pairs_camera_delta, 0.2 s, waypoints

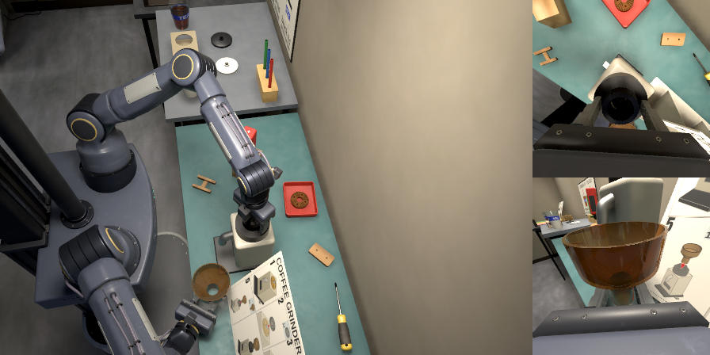R -161 339 1238, 41 -60 69, 89 41 -19, 40. L -36 117 1145, -5 52 86, 71 62 -33, 69. Base. Camera 1281, 5 -52 -85

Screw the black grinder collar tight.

R: position x=+0 y=+0 z=+0 rotation rx=+0.0 ry=+0.1 rz=-0.1 grip=-4 | L: position x=+0 y=+0 z=+0 rotation rx=+1.6 ry=-15.0 rz=-24.7 | base forward=+0 left=+0 turn_left=+0.0
